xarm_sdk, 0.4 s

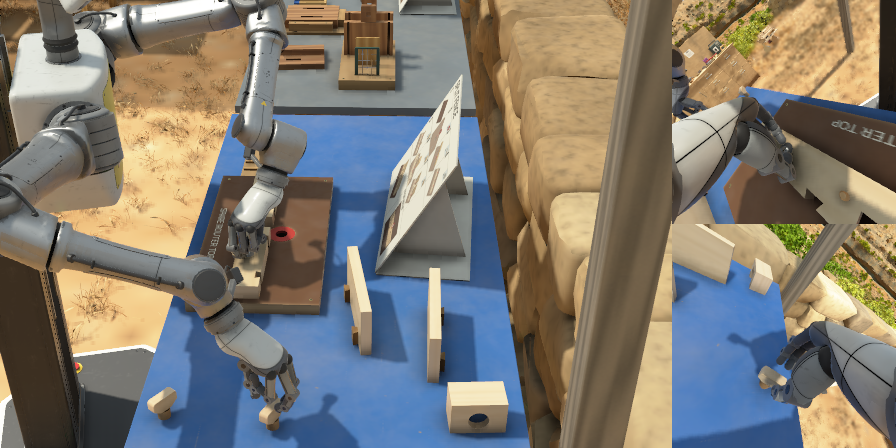R 342 -651 848, 0 0 -100, 75 -67 0, 33, tips 15 26 134, 26 75 136, 7 75 135, -11 44 71. L 364 -223 840, -2 -1 -100, 71 71 -2, 6, tips 17 -35 123, 18 -67 123, 7 -48 72, -11 -45 64. Camera 226 -1806 1923, 16 82 -54, 98 -20 -1
right.set_servo_cartesian([342.3, -651.4, 848.3, -179.9, 0.1, 48.2])
right.set_gripper_position(269)
right.move_thumb(14.6, 26.2, 134.0)
right.move_index(25.7, 75.1, 135.6)
right.move_middle(7.3, 75.4, 135.2)
right.move_ring(-11.0, 43.9, 70.9)
left.set_servo_cartesian([363.6, -223.3, 839.9, -179.1, -0.4, 135.0])
left.set_gripper_position(51)
left.move_thumb(17.1, -35.1, 122.9)
left.move_index(18.4, -67.4, 123.4)
left.move_middle(6.9, -47.6, 72.3)
left.move_ring(-10.9, -44.9, 64.5)

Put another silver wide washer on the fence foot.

right.set_servo_cartesian([344.1, -650.9, 825.1, -179.9, 0.1, 48.2])
right.set_gripper_position(272)
right.move_thumb(14.4, 26.5, 134.0)
right.move_index(25.6, 75.1, 135.6)
right.move_middle(7.3, 76.0, 135.4)
right.move_ring(-11.0, 44.0, 70.9)
left.set_servo_cartesian([363.9, -223.4, 840.0, -179.1, -0.4, 135.0])
left.set_gripper_position(80)
left.move_thumb(16.5, -31.3, 123.0)
left.move_index(17.9, -70.7, 123.5)
left.move_middle(6.9, -47.6, 73.9)
left.move_ring(-10.9, -44.4, 66.0)
